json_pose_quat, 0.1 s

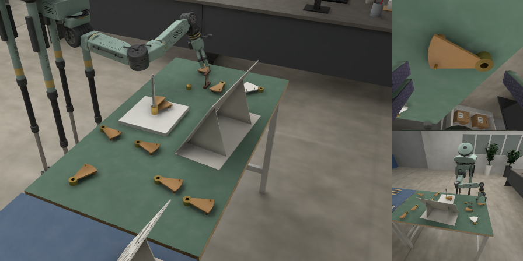R 714 396 50, 32 17 -93, -53 85 -3, 120. Base. Camera 1643 -1233 947, -42 70 -58, 85 52 1
{"arm": {"position": [0.714, 0.396, 0.050], "rotation": [0.182, -0.272, 0.944, 0.038], "gripper": 0.120}, "base": [0.000, 0.000, 0.000]}

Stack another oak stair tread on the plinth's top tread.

{"arm": {"position": [0.717, 0.405, 0.042], "rotation": [0.186, -0.240, 0.952, 0.045]}}
